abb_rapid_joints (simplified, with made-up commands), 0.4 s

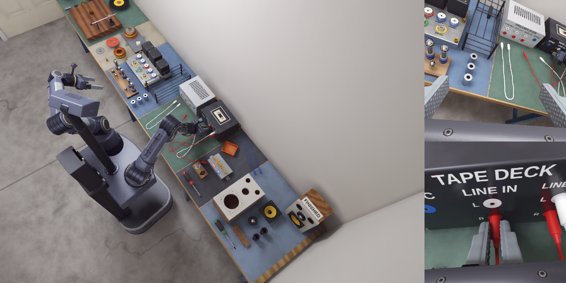R joints -17 54 -14 103 45 -28 146, 618 -164 46, 72 -13 -68, -18 -98 0, 11. L joints 49 -42 -18 117 32 81 113, 209 358 388, 76 -24 -61, -5 -95 31, 110. Torso joints 530. Base. Camera -71 -846 1779, 34 30 -89, 72 -69 4
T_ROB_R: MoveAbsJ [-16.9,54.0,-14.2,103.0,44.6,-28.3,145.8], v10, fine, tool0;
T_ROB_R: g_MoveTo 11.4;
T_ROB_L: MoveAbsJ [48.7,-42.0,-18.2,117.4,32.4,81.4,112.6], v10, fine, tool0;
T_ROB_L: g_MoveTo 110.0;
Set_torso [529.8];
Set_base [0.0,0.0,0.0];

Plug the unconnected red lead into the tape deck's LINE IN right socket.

T_ROB_R: MoveAbsJ [-17.0,53.8,-14.2,103.4,44.7,-28.4,145.8], v10, fine, tool0;
T_ROB_R: g_MoveTo 27.5;
T_ROB_L: MoveAbsJ [48.7,-42.0,-18.1,117.4,32.4,81.3,112.6], v10, fine, tool0;
Set_base [-0.2,0.0,0.0];
